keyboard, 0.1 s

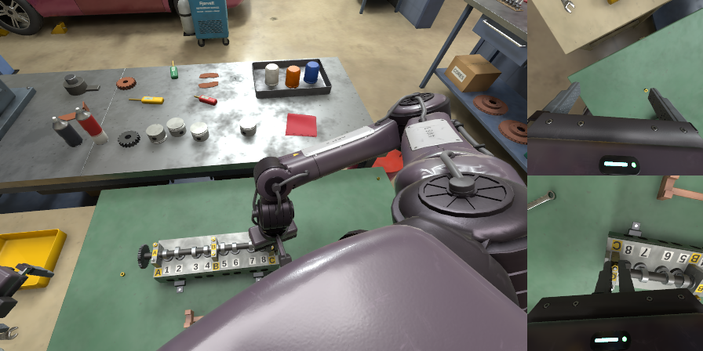R 24 656 232, 0 100 0, -94 0 -35, 9. L -539 607 93, -10 99 14, 42 -9 91, 110. Base. Head -36 54. Camera 793, 0 81 59, 100 0 0

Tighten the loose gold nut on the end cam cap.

R> z15
